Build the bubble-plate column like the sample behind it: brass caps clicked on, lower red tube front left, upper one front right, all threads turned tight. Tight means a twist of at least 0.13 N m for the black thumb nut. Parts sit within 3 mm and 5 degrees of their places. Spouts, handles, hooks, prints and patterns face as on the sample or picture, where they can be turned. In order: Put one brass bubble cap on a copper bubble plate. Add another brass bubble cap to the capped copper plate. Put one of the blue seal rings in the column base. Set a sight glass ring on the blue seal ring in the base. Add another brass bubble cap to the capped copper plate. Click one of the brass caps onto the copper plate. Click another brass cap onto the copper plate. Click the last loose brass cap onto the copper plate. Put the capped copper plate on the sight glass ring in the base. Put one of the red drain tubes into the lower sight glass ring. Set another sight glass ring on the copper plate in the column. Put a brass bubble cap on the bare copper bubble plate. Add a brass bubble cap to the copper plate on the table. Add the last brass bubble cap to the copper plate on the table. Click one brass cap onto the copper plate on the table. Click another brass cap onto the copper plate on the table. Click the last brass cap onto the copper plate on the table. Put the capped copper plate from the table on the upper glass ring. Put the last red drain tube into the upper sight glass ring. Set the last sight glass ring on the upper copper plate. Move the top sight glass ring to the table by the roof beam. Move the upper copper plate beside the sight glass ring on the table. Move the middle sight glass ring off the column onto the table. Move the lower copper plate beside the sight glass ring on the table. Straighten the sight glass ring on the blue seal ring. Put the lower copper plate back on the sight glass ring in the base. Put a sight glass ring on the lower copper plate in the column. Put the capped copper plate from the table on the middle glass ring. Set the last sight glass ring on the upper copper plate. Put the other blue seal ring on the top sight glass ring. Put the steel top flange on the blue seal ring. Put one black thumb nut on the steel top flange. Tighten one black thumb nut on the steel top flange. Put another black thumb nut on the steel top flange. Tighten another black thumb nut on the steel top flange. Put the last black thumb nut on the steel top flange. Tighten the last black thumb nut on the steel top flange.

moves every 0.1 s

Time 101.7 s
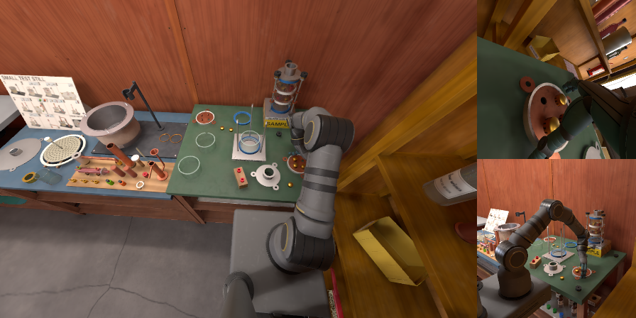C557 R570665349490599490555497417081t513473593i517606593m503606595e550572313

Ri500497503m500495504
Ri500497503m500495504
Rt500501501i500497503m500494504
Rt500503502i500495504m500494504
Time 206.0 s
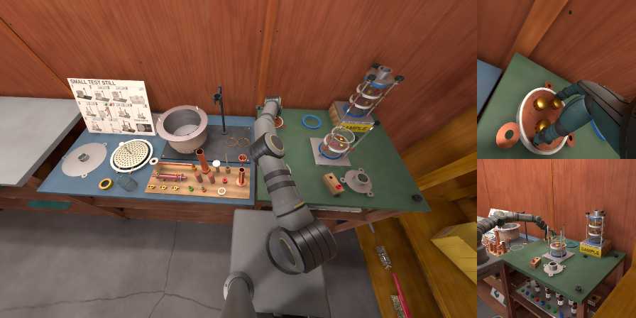C558 R551661421501600501556498583076t513495604i518580607m503586605e522600322

Ri500507498m500494500
R501503499
R501502499t500501500m500494500
Rm500494500
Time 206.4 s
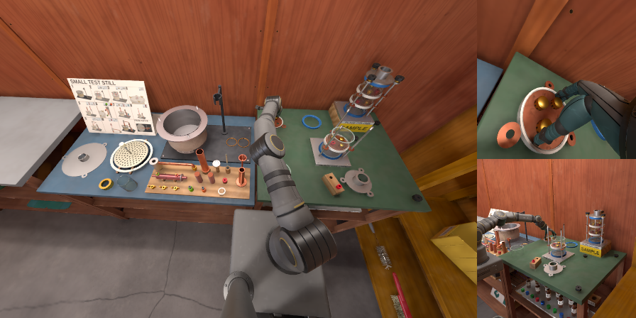C558 R551662420501600501556499583075t512494604i517584606m503580605e522600322

Rm500494500
Rm500498500
Rt500508501i500498500
Rt500514502i500494501m500497500
Rt500519502i500491502m500494500
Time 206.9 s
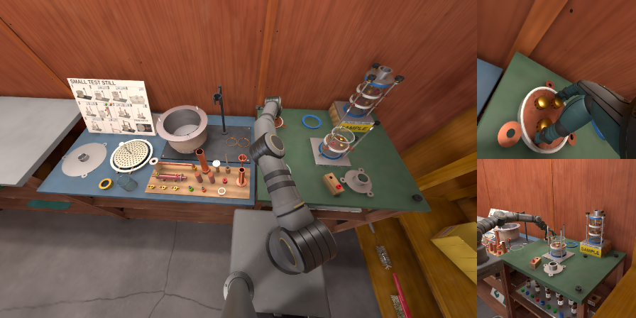C558 R551662420501600501556499583070t513497605i518581607m503578605e522600321

Rm501493500
Rt501517501m501492500
hold
hold
R501500500t500508501i499498500m500496500
R501499500t499500500i500501500m500501500
Rt500499500
Ri500502500m500501500
Rm500501500
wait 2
Rt500501500i500506498m500495500
hold
Rm500499500
Rt500506501i500501500
Rt500512502i500497501m501497500
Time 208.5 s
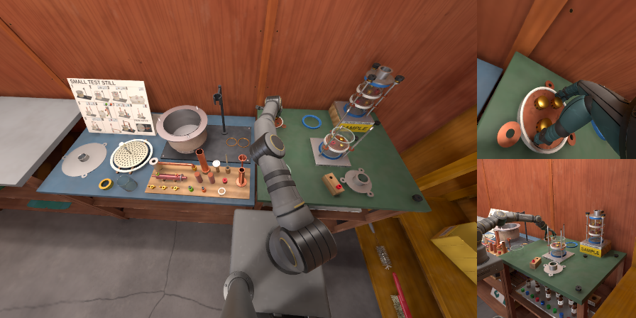C557 R550661420501600501555499583073t513496604i518584606m503579605e522599321

Rt500518502i499492502m501494500
Rt500517501m501493500
Rm500492500
Rt500515501m500491500
hold
hold
hold
Rm501492500
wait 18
Rt499515501
hold
hold
hold
hold
hold
hold
hold
hold
hold
hold
Rt500514501
hold
hold
hold
hold
hold
hold
hold
hold
hold
hold
hold
hold
hold
R500497500
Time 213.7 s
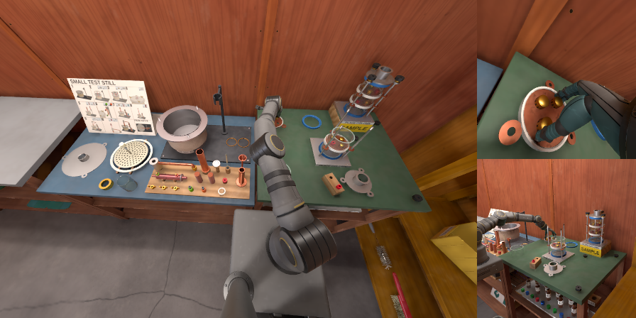C557 R550661420501600501555499583069t512499605i518582607m503579605e522599321

R500494500
R501491500
R501490500
R501491499
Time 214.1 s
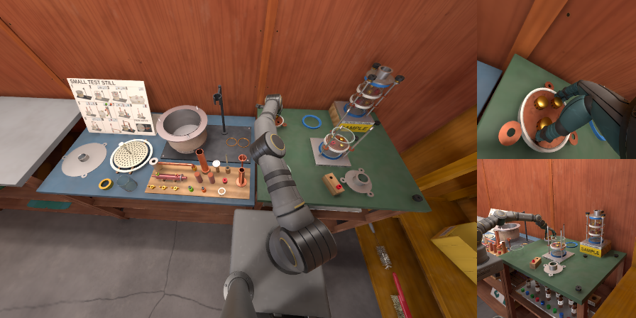C557 R550658420501600501555499583069t512499605i518581607m503579605e522598321

hold
hold
hold
hold
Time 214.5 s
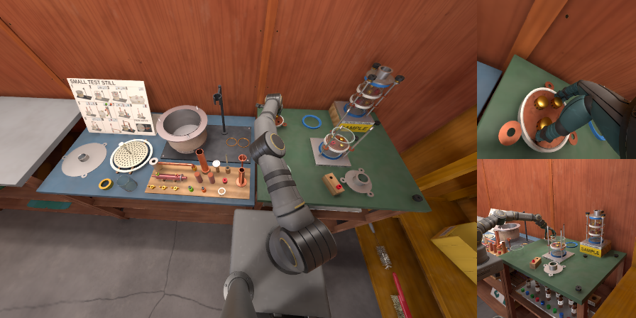C557 R550658420501600501555499583069t512499605i518581607m503579605e521597321

hold
hold
hold
R501490500
R501480499
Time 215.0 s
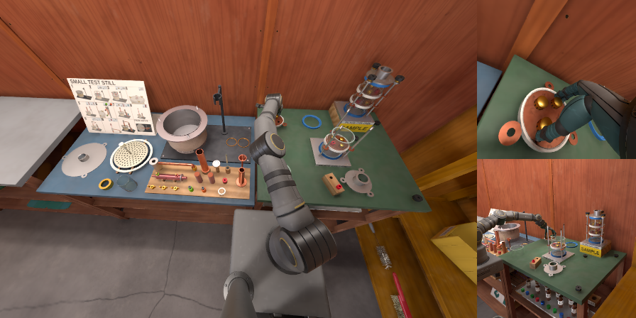C557 R550658420501600501555499583069t512499605i518581607m503579606e521597321

R505465495
R509455490
R516448482501501500500
R522446476501501501500
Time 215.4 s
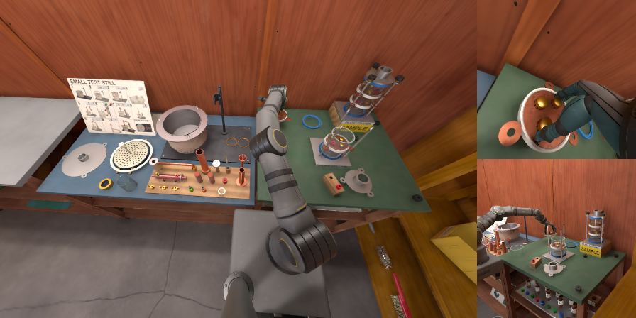C557 R553644417501600501556499583069t512499605i518581607m503579606e520588318

R527448470e496458479
R531451468
R533454466
R535456465500500501500
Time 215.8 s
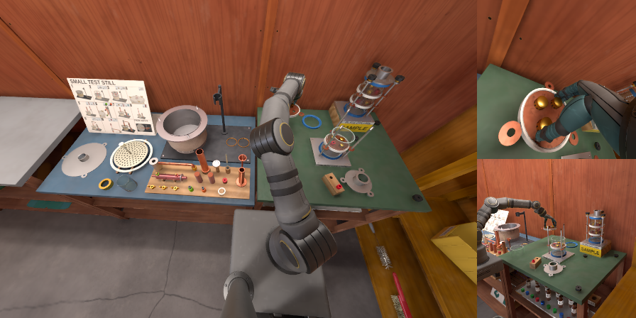C557 R562627407500600502556498583069t512499605i518581607m503579606e520573310

R537458464
R538461463501500501500
R540463463
R542465463
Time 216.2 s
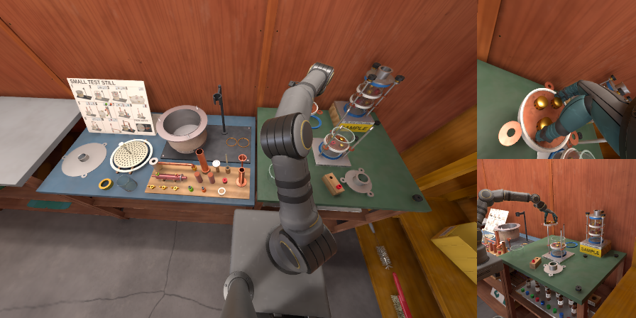C557 R576613394499600503556498583069t512499605i518581607m503579606e525561302

R543468463500499500500
R544470462e519481480
R546474462500499501500e520483482
R548477463501499501500e521486485
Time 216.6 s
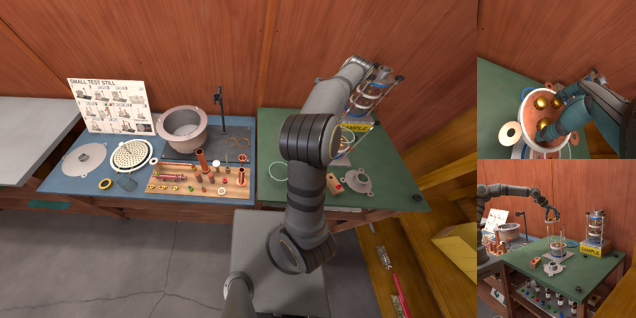C557 R591603381499600504555498584069t512499605i518581607m503579606e531553294

R549483464
R547490467501499501500
R540498473
R533505479
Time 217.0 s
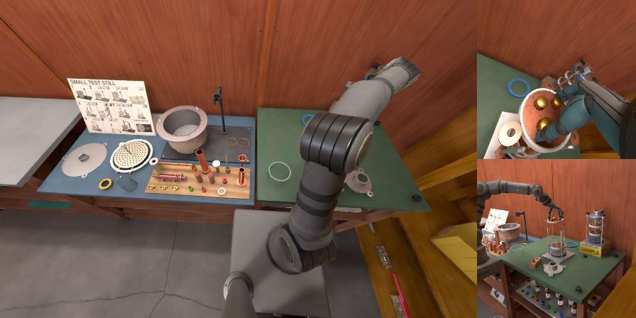C558 R607600370497600505555498584069t512499605i518581607m503579606e540552290

R521509487
R512510493
R504507498
Rm502491500
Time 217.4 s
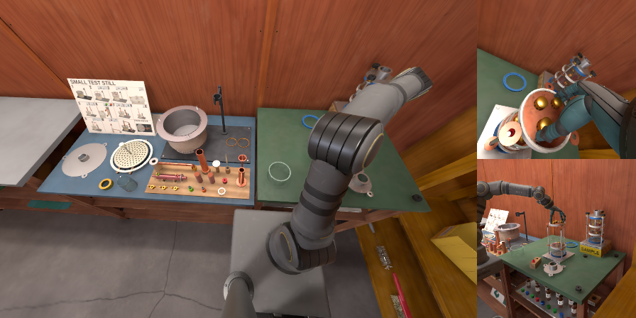C558 R614604365497600505554498584068t512499605i518581607m503579606e543552291

hold
hold
hold
hold
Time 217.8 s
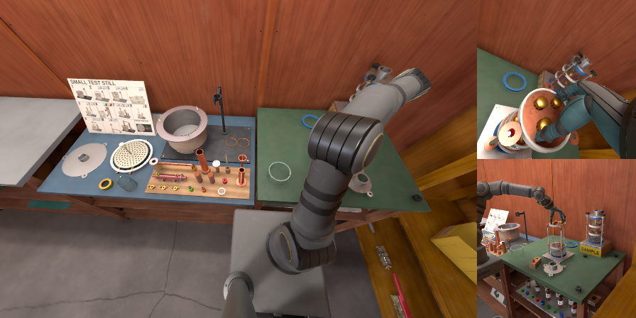C558 R614604365497600505554498584069t512499605i518581607m503579606e543552291

Rm501491499
hold
hold
hold
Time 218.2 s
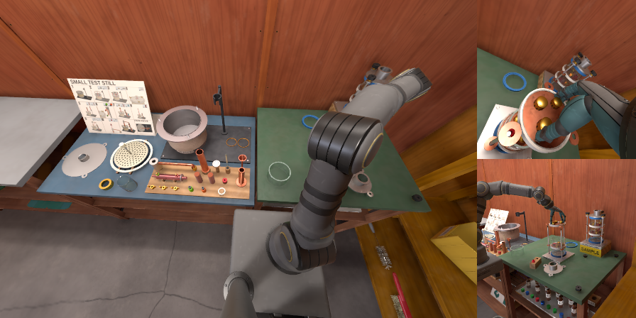C558 R614604365497600505554498584068t512499605i518581607m503579606e543552291

Rm501492499
Rt501515501
hold
hold
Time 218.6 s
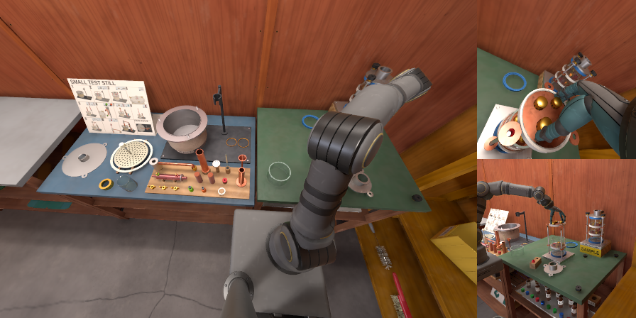C558 R614604365497600505554498584069t513499605i518581607m503579605e543552291

R501500500501499501500
R501502500503499502500
R501504499504499503500
R501504499
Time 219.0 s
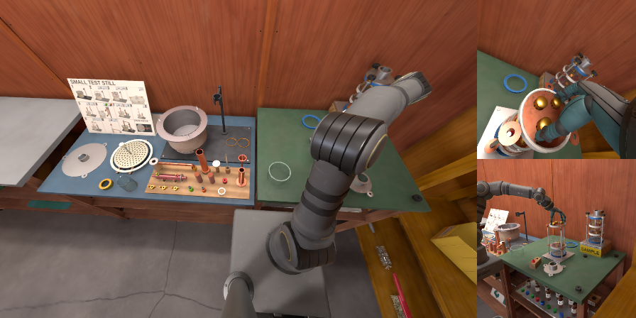C557 R613604366495600508553496585069t513499605i518581607m503579605e543550290

R500505499502500502500
R500505500
R500505500t500514501
R500504500
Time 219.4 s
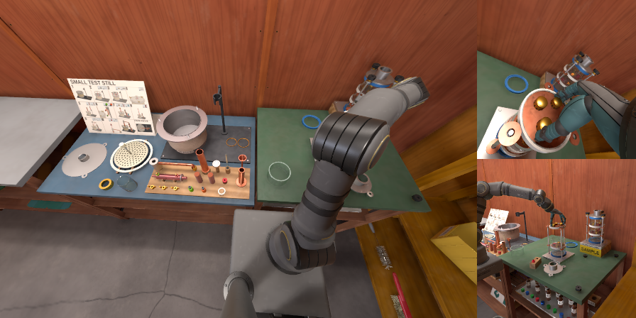C558 R614608365493599509554496584069t513499605i518581607m503579605e544551290

R500503500
R500502500
hold
hold
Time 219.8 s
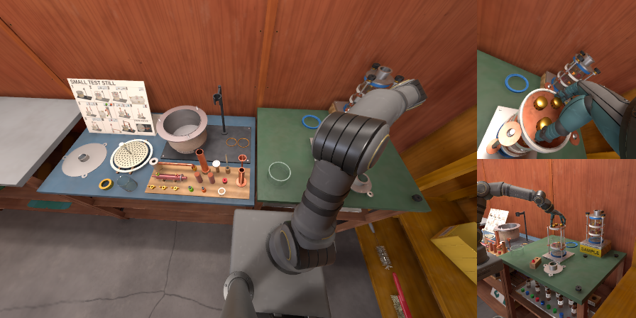C558 R614609365493599509554496584069t513499605i518581607m503579605e544552290

R500498500
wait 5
Rt499514501
R500499500
R500505500
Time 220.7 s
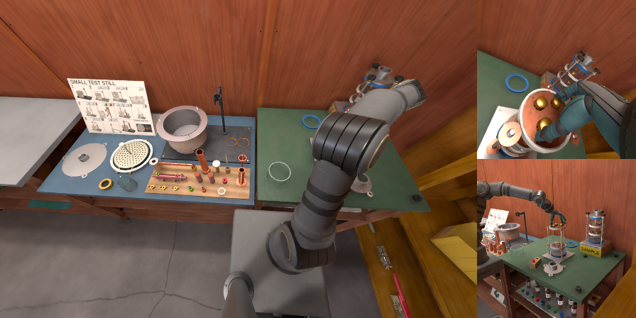C558 R614609365493599509554496584069t512499605i518581607m503579605e544552290

R500512500
R500519500t500514501
R501522500
R501524500
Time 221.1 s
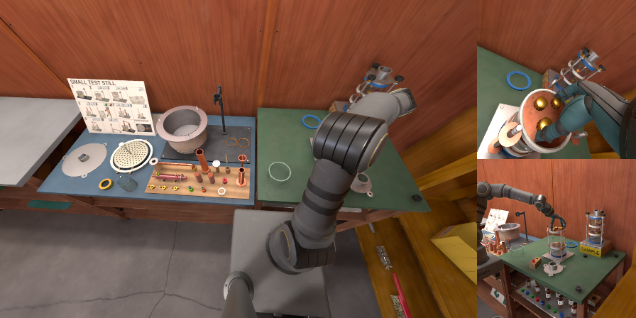C558 R614616365493599509554496584069t512499605i518581607m503579605e545552291

R501524499
R500523500
R500522499t501514501
R500517500e502505506
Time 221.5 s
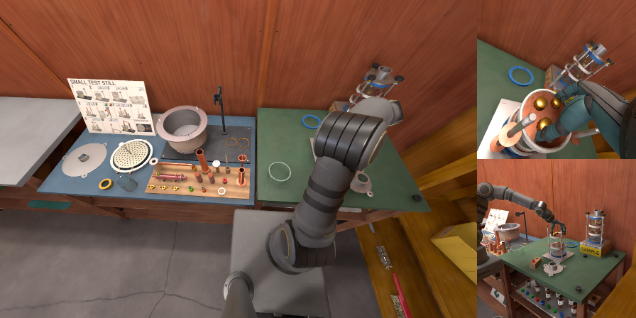C558 R614625365493599509554496584069t513499605i518581607m503579605e547553293

R500513500500500501500e501504505
R500507500e501503504
R501504500e501501502
R501502499e501500501
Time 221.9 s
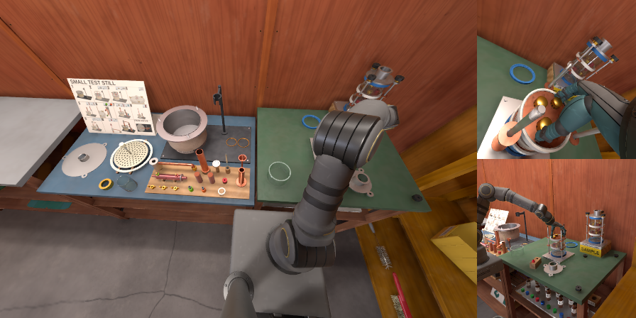C557 R613627366492599509553496584069t513499605i518581607m503579605e546553295

hold
R500499500
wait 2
R500499500t500509501i499496501m501495500
Rt500502500i500499500m500499500
Rt500499500i500501500m500501500
Rt500499500i500502500m500502500
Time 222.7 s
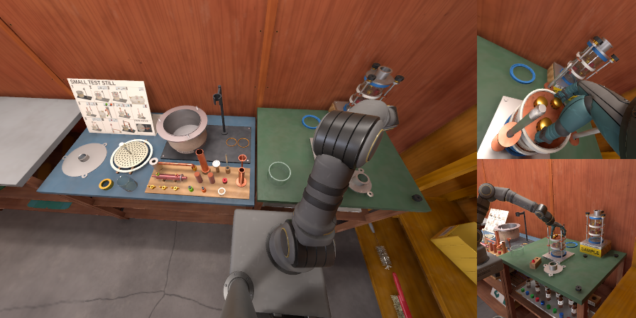C558 R614628365492599509554496584070t513498605i518581607m503580605e547555295

hold
hold
R500497500
R500491500
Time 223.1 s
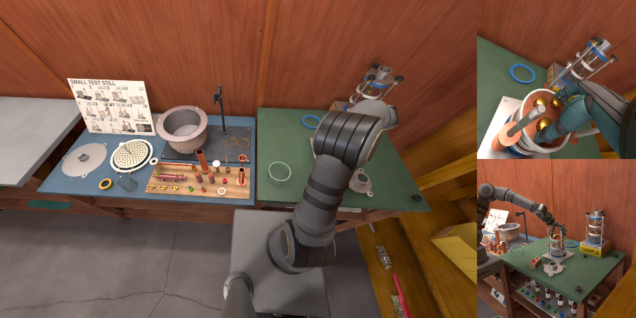C558 R614628365492599509554496584073t513497605i518583606m503582606e547554295

R500484500
R500482500i500499500
R500485500t500498500i499500500m500503500
R500491500t500497500
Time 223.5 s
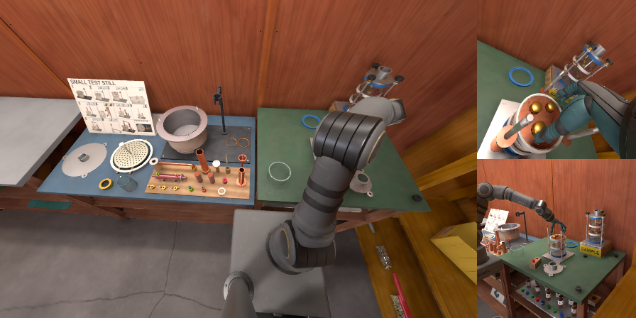C558 R614622365492599509554496584074t513496605i518583606m503583606e546553293

Ri500502500
hold
Ri500501500
hold
Rt500499500i500502499
hold
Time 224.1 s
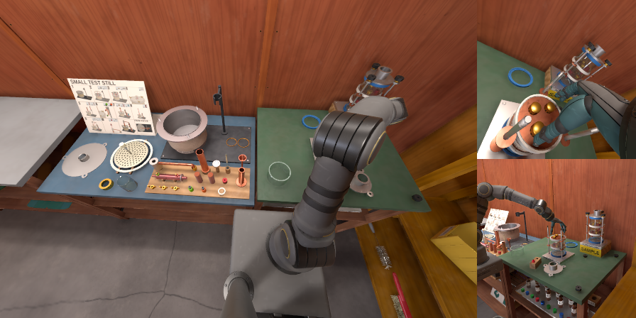C558 R614622365493599509554496584078t513494605i518584606m503584606e546553293

R500500501
hold
hold
hold
R500492500500499500500t500504500i500495500m500497500
